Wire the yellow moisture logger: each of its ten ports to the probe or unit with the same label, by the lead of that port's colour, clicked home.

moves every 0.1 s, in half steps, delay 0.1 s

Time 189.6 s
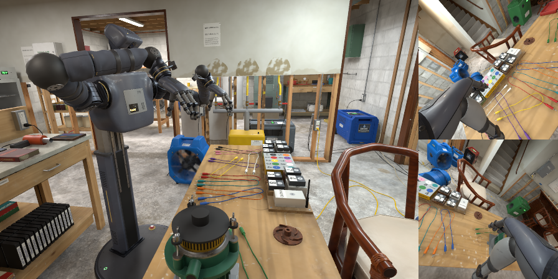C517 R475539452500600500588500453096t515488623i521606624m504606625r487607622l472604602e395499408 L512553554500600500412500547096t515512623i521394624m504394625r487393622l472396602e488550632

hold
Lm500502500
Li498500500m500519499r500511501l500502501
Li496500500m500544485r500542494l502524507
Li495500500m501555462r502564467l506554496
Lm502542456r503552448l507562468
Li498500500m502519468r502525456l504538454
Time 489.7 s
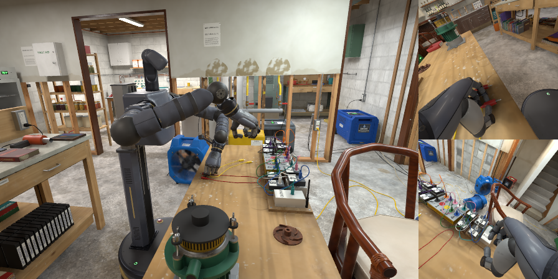C517 R533565458500596527600500501008t517531606i518563608m507543574r490540566l478539560e436544421 L492633523473596505517500599000t517465605i519444607m507456565r491460558l479460553e517575623

L504412501496496499500t501495498i501505498m500499498
L513384499493492496500r499499499l500499499e515436515
L519368499490488493500i500506497m500499499e513428520
L523362500484486491500r499499499e507428527
L525360501482482491500t501493497i501507496r500498499
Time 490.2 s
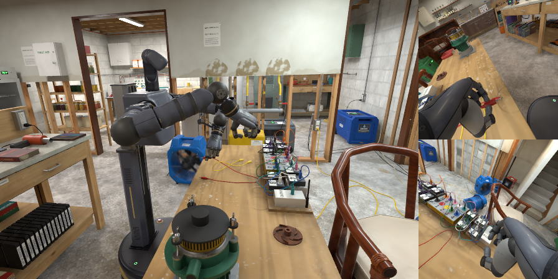C517 R533565458500596527600500501008t517531606i518563608m507543574r490540566l478539560e436544421 L495608523476597498511505599001t518465606i519443608m507455563r490458557l478458551e520562627

L525360501481480488500t501492496i501508495
L523362500479482486500t501490495i502509494
L523362500479484488500t501489494i502511493e493436525
L523362498481484488500t502487493i503512493e491432516
L519362499481484486500t502486492i503513492e490436514
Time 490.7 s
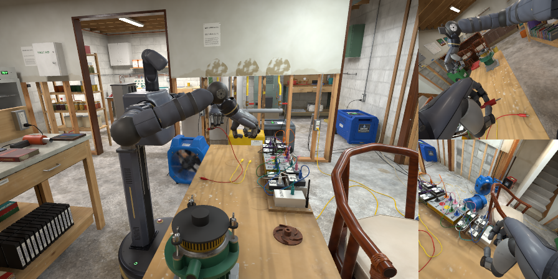C517 R533565458500596527600500501008t517531606i518563608m507543574r490540566l478539560e436544421 L502569522490597476495523597000t518465605i519444607m507455562r490457556l478458551e519544635

L516362501479484486500t502486493e487436511
L512362501479484486500t501490496i502509495e485438508
L510362501479486486500t501492497i501507496e482438503
L511362499480486484500t502491496i502509495e482438499
L511360499480486484500t502489494i502510494e481440494
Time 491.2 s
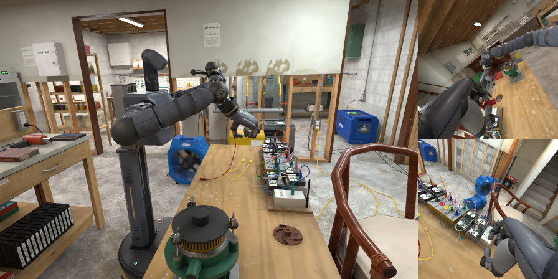C517 R533565458500596527600500501008t517531606i518563608m507543574r490540566l478539560e436544421 L507530521508590458486543589000t518465606i519444607m507455562r490457556l478458551e515526637

L511362499480488484500t502487493i503512493e479442492
L513362499480488484500t502486492i503513492e479444488
L510362501480490482500e478446483
L510368501482490482500t502485493i503514492e476450483
L515388500484490485500e480460484
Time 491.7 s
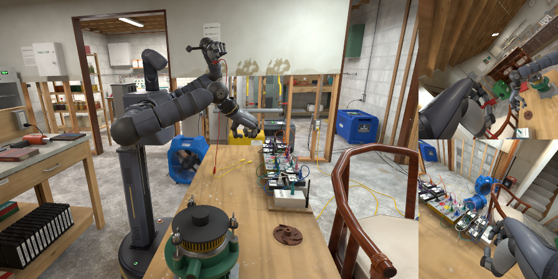C517 R533565458500596527600500501008t517531606i518563608m507543574r490540566l478539560e436544421 L511491521527578444485561578000t518465605i519444607m507455562r490457556l478458551e509510634

L518420501485494487500e489476488
L532482503490496491500e503508505
L548544506495498494500e517536520
L562588508502498494500
L567612513509496492500t501487493i503513492
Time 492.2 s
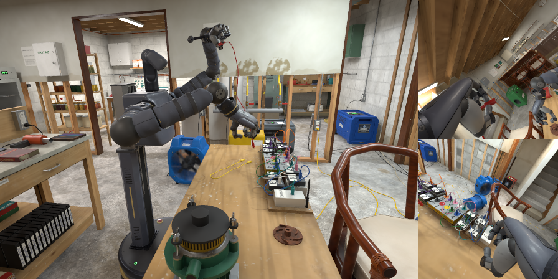C517 R533565458500596527600500501008t517531606i518563608m507543574r490540566l478539560e436544421 L519478521538569438487570570000t518464606i519444608m507455562r490457556l478458551e508508634

L555624524517496486500t501492496i502509495
L541624537520494481500t500494497i501507496e501550552
L529622552523492478500t501493497i502508496
L520620562526490476500t501491496i502509495
L517622565527488479500t501489495i502510494
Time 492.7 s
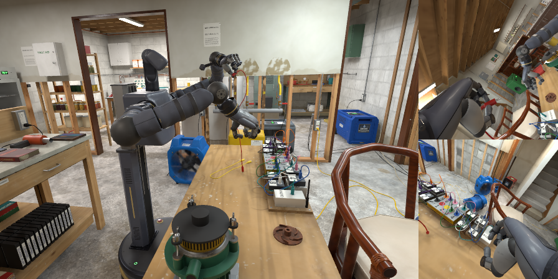C517 R533565458500596527600500501008t517531606i518563608m507543574r490540566l478539560e436544421 L533511530551570451493560579001t518465606i519444608m507455562r490457556l478458551e511523647

L517622565527488479500t501487494i501512493
L517620565527488479500t502486493i502513492
L515620565525486478500t502485492i502515491e476542547
L517622565525484478500t503485491
L519620564525484478500
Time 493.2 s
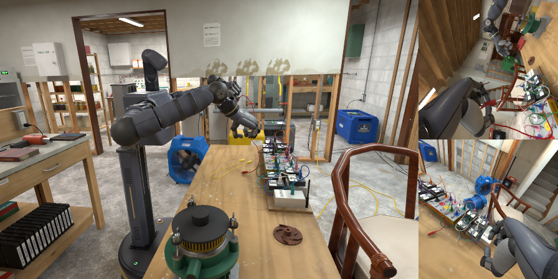C517 R533565458500596527600500501008t517531606i518563608m507543574r490540566l478539560e436544421 L539544549571566475494541591000t517464606i519444608m507455562r490457556l478458551e505537662

L530618561525484478500i503514491
L548610556525482478500
L582582540523482478500e501538496
L614552523523480478500t502487493i502513492e522518475
Re500498500 L632534511523480478500t503486492i503514491
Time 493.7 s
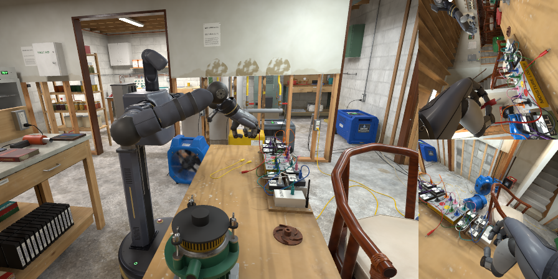C517 R533565458500596527600500501008t517531606i518563608m507543574r490540566l478539560e436544421 L552574566585552502485521597000t518464606i519444608m507455562r490457556l478458551e501552668

L638524505523480478500t502485492
L638522505521480479500
L638524505518482480500t502485492
L638524505513486483500
L629532506508490488500
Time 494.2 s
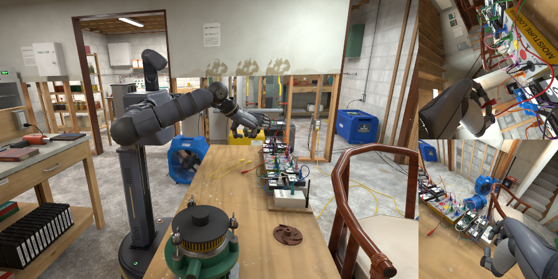C517 R533565458500596527600500501008t517531606i518563608m507543574r490540566l478539560e436544421 L589582570591531528469505595000t518464606i519444608m507455562r490457556l478458551e511556654

L596548505504494493500e519526447
L560558503
L527544500
L508526500
L501508498t501486493i503513492
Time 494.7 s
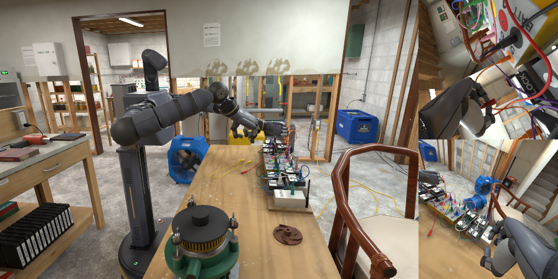C517 R533565458500596527600500501008t517531606i518563608m507543574r490540566l478539560e436544421 L612595571591525534464502593000t518464606i519444608m507455562r490457556l478458551e515564642

Lt501491496i502509495
Lt500493497i501507496
L500498500t501493497
hold
hold
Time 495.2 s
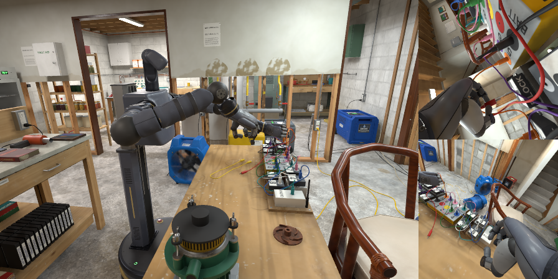C517 R533565458500596527600500501008t517531606i518563608m507543574r490540566l478539560e436544421 L612596571591525534464503593000t517465606i518444608m507455562r490457556l478458551e515565641

hold
hold
L500498500
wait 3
L500506500
L500516500
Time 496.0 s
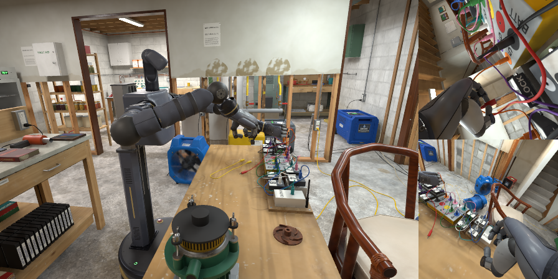C517 R533565458500596527600500501008t517531606i518563608m507543574r490540566l478539560e436544421 L612596571591525534464503593001t517465606i518444608m507455562r490457556l478458551e515565641

L501530498502500501500
L501538498
L500532500
L498520499501502502500
L498514499
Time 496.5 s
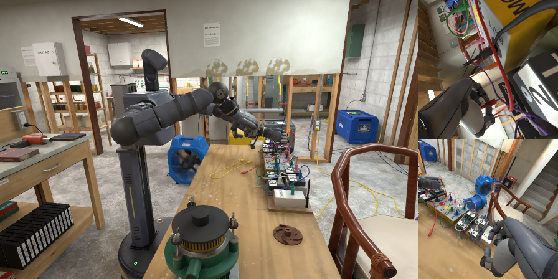C517 R533565458500596527600500501008t517531606i518563608m507543574r490540566l478539560e436544421 L612603571591525534464502593001t517465606i518444608m507455562r490457556l478458551e515569640

L500510500500500500500
L500510500
L500510500
hold
Lt501492496i502509495
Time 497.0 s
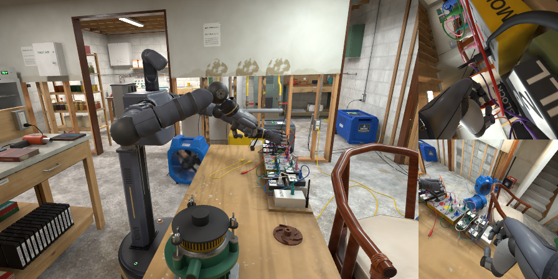C517 R533565458500596527600500501008t517531606i518563608m507543574r490540566l478539560e436544421 L612606571591525534465501594001t517465606i518444608m507455562r490457556l478458551e514571639

Lt502490495i502510494
Lt502489494i502511493
L499504502t502485492i503515491m500500501
L499508502t504478486i505521485r500500501
L501512504t505474482i506524481
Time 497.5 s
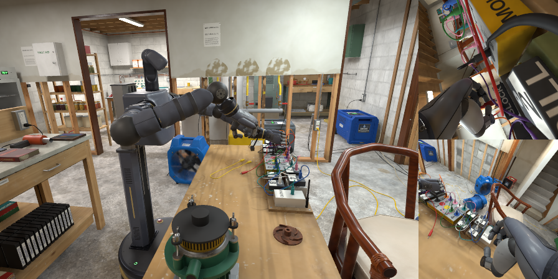C517 R533565458500596527600500501008t517531606i518563608m507543574r490540566l478539560e436544421 L612606571591525534465501594000t517464606i519444608m507455563r490457556l478458551e514571639

L501518504i506524480
L498524506r500500499
L499530504m500500499
L499534504i506525480
L499534504
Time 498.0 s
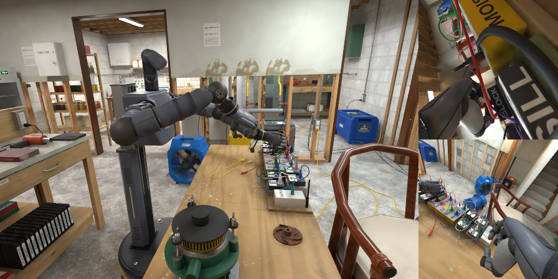C517 R532565458500596527600500501008t517531606i518563608m507543574r490540566l478539560e436544421 L612609571591524534465502594000t517463606i519444608m507455563r490457556l478458551e514573639

L499536504e499508498
hold
L501530504
L501516502
L502504501
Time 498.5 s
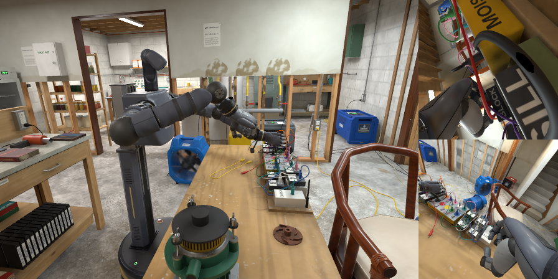C517 R532565458500596527600500501008t517531606i518563608m507543574r490540566l478539560e436544421 L612609571591525533465502594000t515463605i518444608m507455562r490457556l478458551e514573639

L502502501
hold
hold
L500502500t504480487i505520486
L500500500t501493496i501508496
L496494499t500501500i500499500
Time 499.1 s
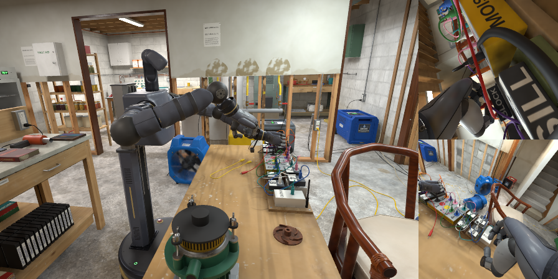C517 R533565458500596527600500501008t517531606i518563608m507543574r490540566l478539560e436544421 L612609571591525534465502594000t516464606i518444608m507455562r490457556l478458551e514573639

L492486498500500500500t500502500i500498500
L481462494t500503500i500497499
L467438492497500503500t500504500i500496499
L448424491494498513500i499495500m500501505r500502504l500502504e501440532
L434416491491498524500t501502500m500501506r500501503l500501503
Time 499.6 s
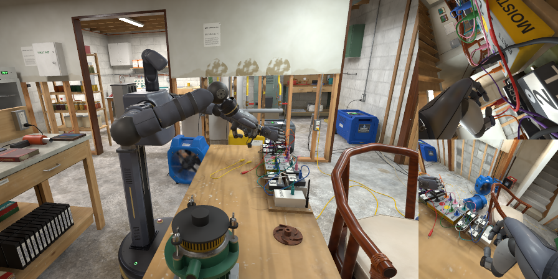C517 R533565458500596527600500501008t517531606i518563608m507543574r490540566l478539560e436544421 L606599569590528533465502594006t516468606i518439608m507455562r490457556l478458551e514568642

L420422489487498538500m500499507r500502507l501502506
L408438488484498549500m500500506r500500504
L404460480480498555500m500500505r500500504l500500503
Re500502500 L403482474480498557500m500501504r500500502l500500502e498460506
Re500502500 L408502465480496557500r500500502l500500502e501474496
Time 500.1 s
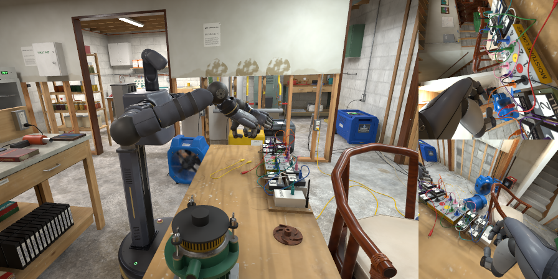C517 R533565458500596527600500501008t517531606i518563608m507543574r490540566l478539560e436544421 L582584565570566527463502593008t517469606i518437608m507456572r490459563l478460557e513550650

Re500502500 L412520458478496556500e506494487
L419544448478498556500r500501501
L425566441478498556500r500501501
L432580434478498556500
L437586430478498554500
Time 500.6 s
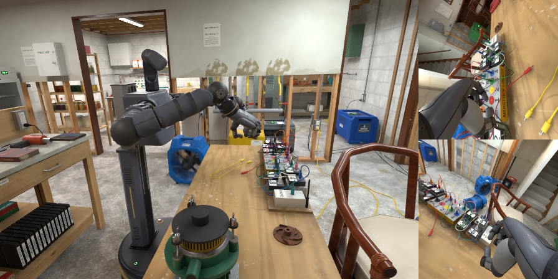C517 R533565458500596527600500501008t517531606i518563608m507543574r490540566l478539560e436544421 L557597551526596511460500592008t517469606i518437608m507456574r490460565l478461559e515551646

L443588423477498552500
L451586423477498550500e504566449
L463578433481498543500e501558454
L475566449485498531500
L486544471491498518500
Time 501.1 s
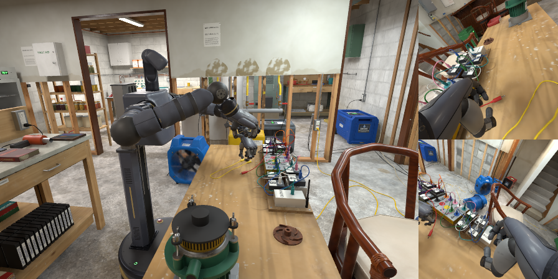C517 R533565458500596527600500501008t517531606i518563608m507543574r490540566l478539560e436545421 L541621529478597490459500591008t517469606i518437608m507456574r490460566l478461559e517571631

L495520488496500507500
L499506498
hold
hold
hold
L502506499t500502501i500498500
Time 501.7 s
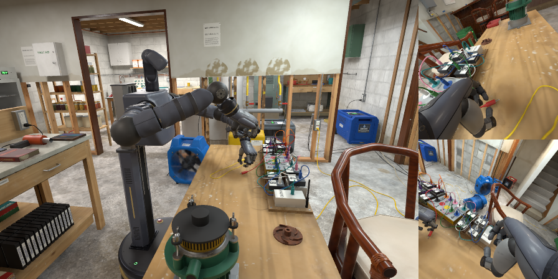C517 R533565458500596527600500501008t517531606i518563608m507543574r490540566l478539560e436545421 L541624527475596489459500591008t517469606i518437608m507456574r490460566l478461559e516573630

L504512495500502500500
L508518488500506500500t500502500
L511522482500510500500
L511524484500508500500
L507524490500504500500
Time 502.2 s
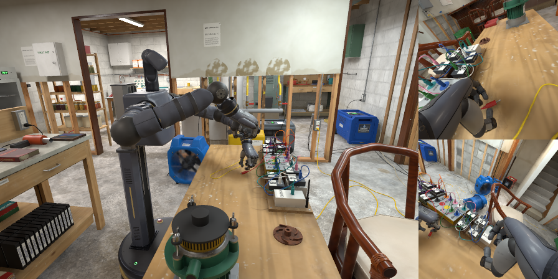C517 R533565458500596527600500501008t517531606i518563608m507543574r490540566l478539560e436545421 L542628524474596490463500593011t517472606i518435608m507456574r490460566l478461559e516576625

L503522497500502500500
L500522500
L500518500
L500512500
L500506500
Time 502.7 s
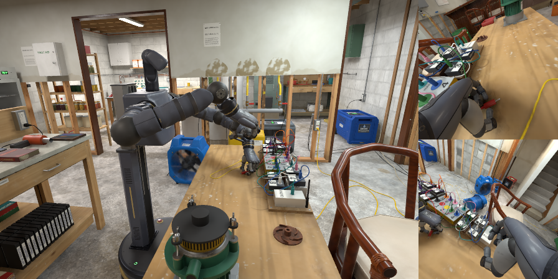C517 R533565458500596527600500501008t517531606i518563608m507543574r490540566l478539560e436545421 L543634523474596490465500593011t517472606i518435608m507456574r490460566l478461559e516579623

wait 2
Lt500500501i499499500
Lt500496500i500504500
Lt500495500i500505500
hold
Li501505500
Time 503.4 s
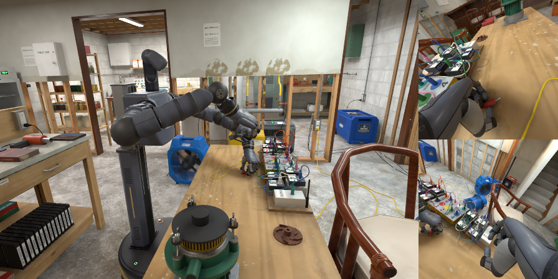C517 R533565458500596527600500501008t517531606i518563608m507543574r490540566l478539560e436545421 L543634523474596490464500593006t518468606i518438608m507456574r490460566l478461559e516579623

Li501505500
Lt500498500
Lt500500499i500502499
Lt501493497i501508496m500500498r500500498l500500499
Lt501487494i502513493m500500497r500500497l501500497
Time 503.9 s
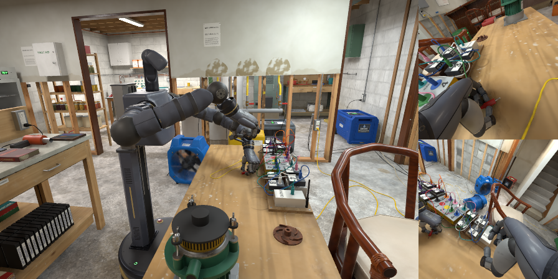C517 R533565458500596527600500501008t517531606i518563608m507543574r490540566l478539560e436545421 L543634523474596490464500593003t518467606i519442608m507456574r490460566l478461559e516579623

Lt502485493i503514492m500500497
Lm500500497r500500497
Lt502485493i500513492m500500497r500500497l501500498
Lm500500497l500500498
Lm500500497r500500497l500500498
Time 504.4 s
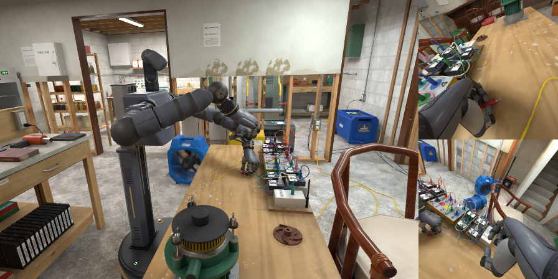C517 R533565458500596527600500501008t517531606i518563608m507543574r490540566l478539560e436545421 L543634523474596490465500593000t518465605i519444607m507456569r491460561l479461555e516579623

Lt502485492i502514492m500500497l500500498
Lm500500497r500499497l500499498
L500496500
L501488502m500499498l500499498
L505466506502500494500t502487494i502513493m500499498r499499499
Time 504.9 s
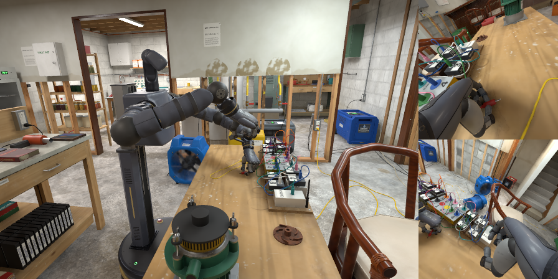C517 R533565458500596527600500501008t517531606i518563608m507543574r490540566l478539560e436545421 L543634523474596490465500594000t517465606i519444607m507456565r491459558l479460553e516579623

L508444509504502487500t501492496i501509495m500499498r499499499l500499499e513458514
L517426520510502474500t501494497i501507496l500499499
L527416529515504463500t501493497r500499499
L534412533515504454500t502491496i502509495r500498499
L539414532516504451500t502489495i502511494
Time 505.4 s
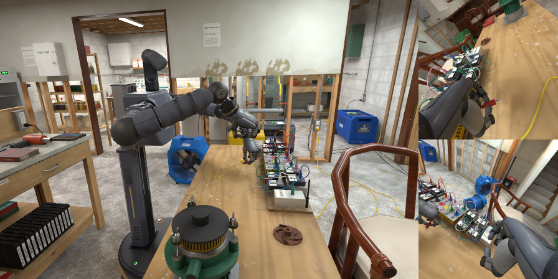C517 R533565458500596527600500501008t517531606i518563608m507543574r490540566l478539560e436544421 L548618528493600498466500594001t517465606i519444608m507455563r490458556l478458551e519567628

L543416531517506449500t502487494i502512493
L546418528517506447500t502486493i502513492e502440513
L547424526516506446500t502485492i503514491e500444515
L548436522514506446500t502486493i501513492
L550458521514504446500t502491495i500509494
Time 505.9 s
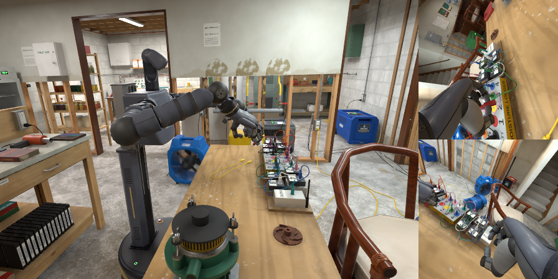C517 R533565458500596527600500501008t517531606i518563608m507543574r490540566l478539560e436544421 L562595536542590512471501596000t517465606i520444608m507455563r490457556l478458551e520550633

L553478519514504446500t502494497i501507496
L553498517513506448500t502493496
L554514514511506447500t502492496
L555532512511506447500t502490495i502509495
L551550511511506449500t502489495i502510494
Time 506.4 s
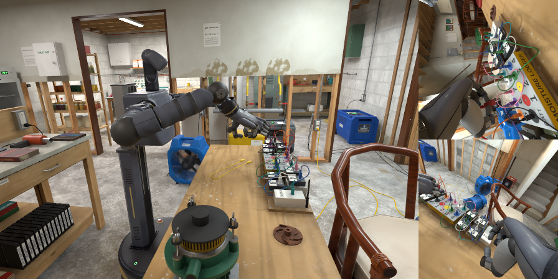C517 R533565458500596527600500501008t517531606i518563608m507543574r490540566l478539560e436544421 L578589542581556518477502597001t517465606i519444608m507455563r490457556l478458551e519552635

L540558505508506459500t502487494i502512493
L526556503504504472500t502486493i502513492e492554491
L514538502503502484500t502487493i501512492
L504520501t502489494i502511493
Lt501494497i501507496
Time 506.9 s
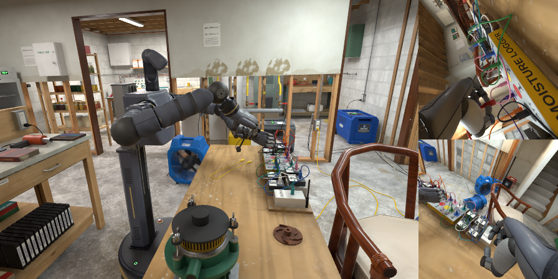C517 R533565458500596527600500501008t517531606i518563608m507543574r490540566l478539560e436544421 L588601543595526517481503598000t517465606i519444608m507455563r490457556l478458551e517567634

L500500500
hold
Lt502493497
L500500500
hold
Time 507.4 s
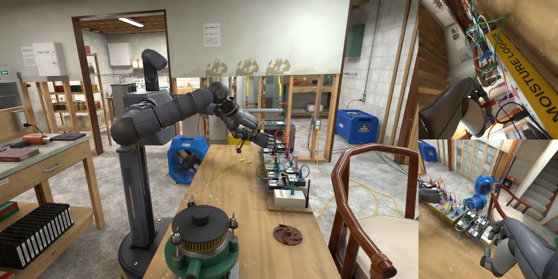C517 R533565458500596527600500501008t517531606i518563608m507543574r490540566l478539560e436544421 L588602543595525517481503598001t517466606i519444608m507455563r490457556l478458551e517568633

hold
hold
L500506500
L500516500
L498530501501500498500
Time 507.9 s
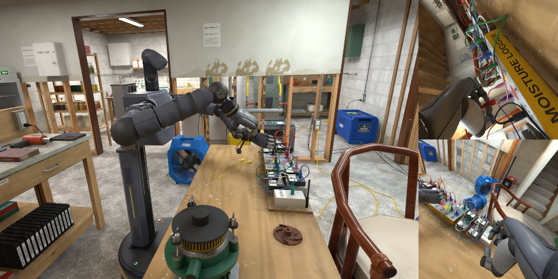C517 R533565458500596527600500501008t517531606i518563608m507543574r490540566l478539560e436544421 L588603543595526517481503598001t518466606i519444608m507455563r490457556l478458551e517568633

L498538501
L498532499
L501520498
L500514500
L500510500
